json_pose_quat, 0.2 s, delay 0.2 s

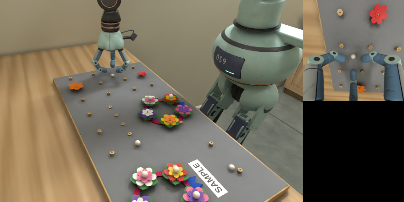R 478 -164 47, 1 0 -100, 44 90 0, 39, tips 0 -27 133, 24 14 133, -24 14 133. Base. Camera 752 558 437, -44 -70 -56, -86 50 5
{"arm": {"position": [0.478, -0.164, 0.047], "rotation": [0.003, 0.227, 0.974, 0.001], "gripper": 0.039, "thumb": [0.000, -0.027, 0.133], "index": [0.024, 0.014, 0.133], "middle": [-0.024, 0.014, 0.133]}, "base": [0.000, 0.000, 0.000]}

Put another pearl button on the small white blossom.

{"arm": {"position": [0.477, -0.165, 0.037], "rotation": [0.002, 0.102, 0.995, 0.001], "gripper": 0.018, "thumb": [0.000, -0.017, 0.129], "index": [0.010, 0.006, 0.127], "middle": [-0.011, 0.006, 0.127]}}
